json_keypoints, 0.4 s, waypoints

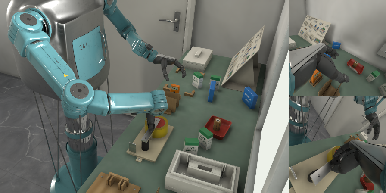R 436 -54 90, -1 -2 -100, -39 92 -1, 26, tips 15 24 124, 24 64 126, 6 66 126. L 443 222 193, 65 -50 -57, -61 -79 0, 79, tips 15 0 125, 21 -94 126, 4 -94 126. Base. Camera 774 -898 846, -33 76 -56, 91 41 2
{"right": {"points": [436.5, -52.1, 210.2, 444.7, -75.2, 90.5, 426.6, -32.9, 89.9], "thumb": [15.0, 24.1, 124.1], "index": [24.3, 63.8, 125.5], "middle": [6.4, 66.3, 125.8]}, "left": {"points": [365.1, 282.5, 262.0, 412.1, 182.9, 193.1, 473.0, 261.3, 193.0], "thumb": [15.2, 0.3, 124.7], "index": [20.7, -94.0, 125.9], "middle": [3.9, -93.9, 125.8]}, "base": [0.0, 0.0, 0.000]}

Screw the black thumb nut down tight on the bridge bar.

{"right": {"points": [437.1, -53.9, 210.1, 431.0, -67.0, 90.2, 441.2, -41.4, 90.0], "thumb": [16.7, 45.0, 118.9], "index": [22.0, 52.6, 122.3], "middle": [6.1, 52.2, 120.8]}, "left": {"points": [365.2, 282.5, 262.0, 412.2, 183.0, 193.0, 473.2, 261.5, 193.0], "thumb": [15.3, 0.2, 124.7], "index": [20.7, -94.2, 125.8], "middle": [4.0, -94.1, 125.8]}}
